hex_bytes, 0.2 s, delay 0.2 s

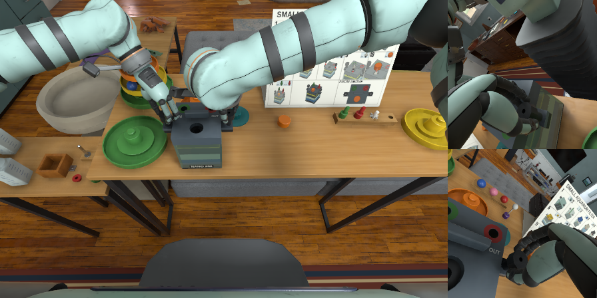R 11 375 353, 0 100 0, 39 0 92, 26, tips 11 19 104, 21 58 106, 5 58 106. L -147 375 348, -1 100 0, -81 -1 59, 27, tips 12 -20 105, 20 -58 105, 5 -59 106. Base. Head 0 54. Camera 548, 0 83 55, 100 0 0

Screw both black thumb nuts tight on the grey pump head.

8007FE8038137E92D68D68008008007F37FC80D80D8028017F78018077EE7F92D090E80C7FC80A800800800800800800800800800800800
